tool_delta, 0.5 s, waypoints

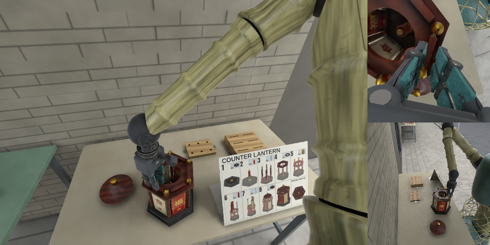R -101 501 323, 0 100 0, -50 0 -87, 18. Base. Head -15 37. Camera 764, 0 61 79, 100 0 0

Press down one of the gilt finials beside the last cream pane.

R536499474499501500482 B500500500 E501500
